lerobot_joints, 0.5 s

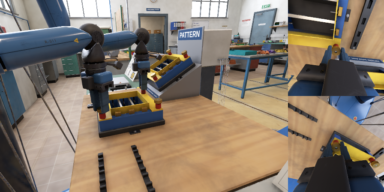R joints -39 -10 108 0 -98 168, 306 -34 105, 0 0 -100, -78 62 0, 28. L joints -3 6 91 0 -97 -168, 470 194 105, -1 0 -100, -16 99 0, 29. Torso joints 842. Base. Camera 410 -526 313, 8 94 -34, 99 -10 -4
{"right_j1.pos": -39.0, "right_j2.pos": -10.5, "right_j3.pos": 108.2, "right_j4.pos": 0.0, "right_j5.pos": -97.8, "right_j6.pos": 167.6, "right_grip.pos": 30, "left_j1.pos": -3.2, "left_j2.pos": 5.6, "left_j3.pos": 91.1, "left_j4.pos": 0.0, "left_j5.pos": -96.9, "left_j6.pos": -167.8, "left_grip.pos": 30, "t1.pos": 841.7, "forward.pos": 0.0, "left.pos": 0.0, "turn_left.pos": 0.0}

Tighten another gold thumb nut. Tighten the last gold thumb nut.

{"right_j1.pos": -39.0, "right_j2.pos": -10.6, "right_j3.pos": 108.3, "right_j4.pos": -0.2, "right_j5.pos": -97.9, "right_j6.pos": 128.8, "right_grip.pos": 46, "left_j1.pos": -3.0, "left_j2.pos": 5.5, "left_j3.pos": 91.1, "left_j4.pos": 0.2, "left_j5.pos": -97.0, "left_j6.pos": -129.0, "left_grip.pos": 46, "t1.pos": 841.6, "forward.pos": 0.0, "left.pos": 0.1, "turn_left.pos": 0.0}
